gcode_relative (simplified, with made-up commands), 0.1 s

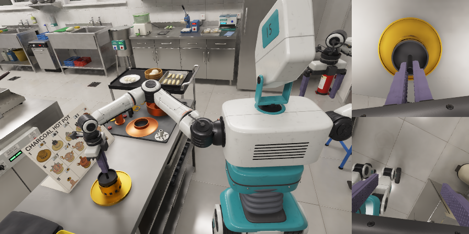R 299 -310 330, 0 0 -100, 0 -100 0, 128. L 82 686 143, 0 1 -100, 100 3 0, 11. Base. Camera -570 290 859, 82 6 -57, 2 -100 -8

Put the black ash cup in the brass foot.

T2 G91 G1 X0.1 Y0.1 Z-2.7 A0.0 B0.0 C0.0 S0.0
